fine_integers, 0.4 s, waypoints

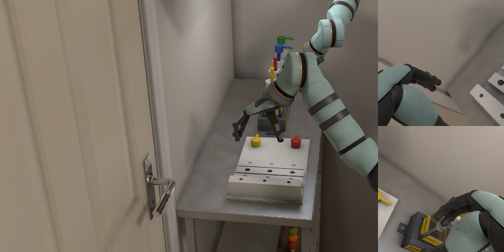R 505 -86 161, 5 -2 -100, 98 -17 5, 42, tips 12 12 104, 20 66 105, 5 67 105. L 490 293 190, 0 1 -100, -100 -9 0, 81, tips 13 10 103, 18 -89 104, 3 -89 105. Base. Camera 121 1466 828, 38 -81 -44, -92 -39 -7
50512,-8634,16053,23685,19930,408,4210,1223,1198,10406,2012,6630,10503,533,6706,10537,49029,29297,19032,-23145,21222,98,8060,1278,1030,10333,1780,-8898,10428,344,-8947,10526,0,0,0

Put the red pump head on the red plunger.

48136,-2483,10248,18901,24708,633,4265,1235,1172,10406,2009,6701,10504,529,6712,10533,49054,29284,19015,-23148,21223,82,8060,1278,1030,10333,1779,-8898,10428,344,-8947,10526,1,3,4
